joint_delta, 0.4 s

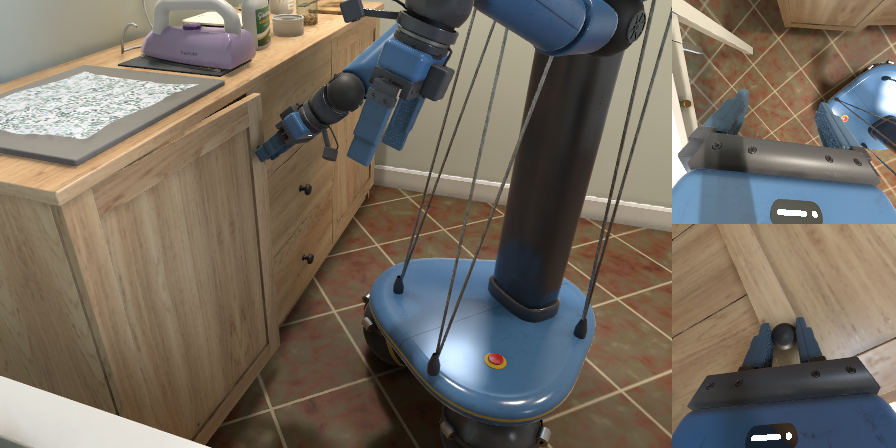R joints -12 -11 73 -60 -41 110, 444 -265 231, 63 -44 -64, 73 62 29, 34. L joints 9 -5 120 9 -98 119, 458 241 445, 31 -11 -94, -78 -59 -19, 94. Torso joints 700. Camera 764 772 702, -36 -78 -52, -91 42 0

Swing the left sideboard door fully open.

R299507494531289667466 L500499501500501499500
